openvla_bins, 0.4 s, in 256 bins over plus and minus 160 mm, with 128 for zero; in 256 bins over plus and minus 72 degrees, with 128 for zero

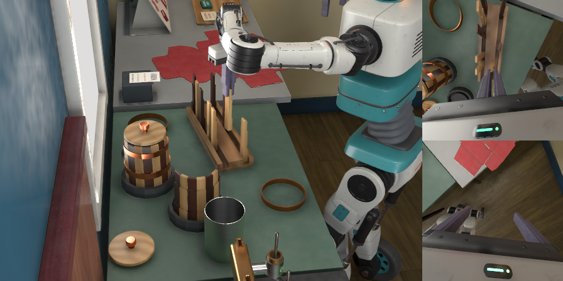R 460 -498 2123, 0 82 57, 62 -45 64, 128. L 55 -157 1813, -1 82 58, 85 -30 44, 7. Base. Camera 1130, 0 -82 -57

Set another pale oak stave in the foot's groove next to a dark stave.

128 128 128 128 128 128 255 111 149 68 128 75 91 0 128 128 128
